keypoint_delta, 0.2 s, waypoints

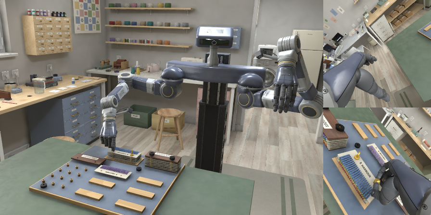R -218 593 1238, 5 100 0, 9 -1 -100, 5, tips 18 33 106, 19 60 107, 6 45 63, -10 43 56, -22 42 50. L 430 270 977, 0 100 0, 36 0 93, 96, tips 15 12 123, 21 -106 124, 4 -106 125, -13 -107 122, -28 -104 102. Base. Camera 1482, 1 29 96, 100 -3 0

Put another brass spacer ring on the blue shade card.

R500508500500500495499500505t500505498i500494497m500499501r500500500l501499500 L500500500
